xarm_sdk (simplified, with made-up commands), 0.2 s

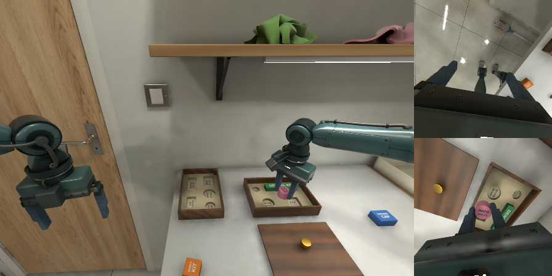R 466 -357 102, 3 0 -100, 89 45 3, 33. L 457 202 162, -1 0 -100, 0 -100 0, 110. Base. Camera 118 -22 508, 86 -21 -46, -24 -97 0
right.set_servo_cartesian([465.9, -357.3, 102.4, 178.5, 0.9, 116.5])
right.set_gripper_position(252)
left.set_servo_cartesian([456.8, 202.0, 161.8, -180.0, 0.5, 0.0])
left.set_gripper_position(850)
base.move(0.0, 0.0, 0.0)

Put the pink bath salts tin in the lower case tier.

right.set_servo_cartesian([481.3, -309.1, 102.2, 178.3, 0.5, 118.3])
right.set_gripper_position(231)
left.set_servo_cartesian([456.8, 201.9, 161.8, -180.0, 0.5, 0.0])
base.move(-0.1, 0.0, 0.0)
